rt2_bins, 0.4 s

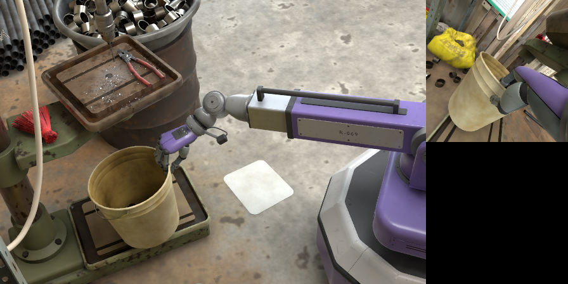R 717 150 305, 22 25 -94, 63 70 33, 0, tips 17 43 121, 23 58 122, 4 54 122, -12 55 118, -27 66 108. Camera 122 1078 1479, 31 -64 -70, -93 -37 -7

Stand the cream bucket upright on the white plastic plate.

0 104 81 140 127 127 131 255 127 128 129 128 128 128 128 128 128 128 128 128 128 127 128
